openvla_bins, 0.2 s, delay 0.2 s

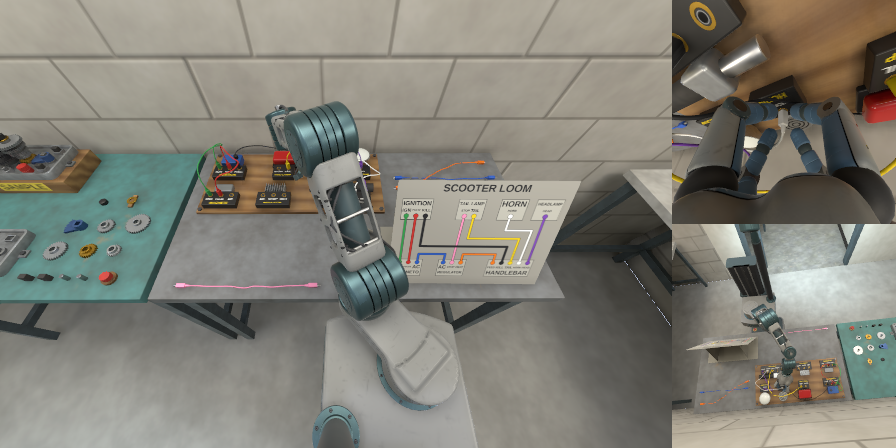R -47 -217 888, 23 12 97, -34 -92 19, 33, tips 0 -25 157, 25 0 158, 0 27 158, -27 0 158. Base. Head 2 56. Camera 1536, 0 -56 -83

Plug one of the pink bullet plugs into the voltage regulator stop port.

125 126 114 128 128 128 51 128 128 128 128 128 128 128 128 128 128 128 128 128 128 128 128 128
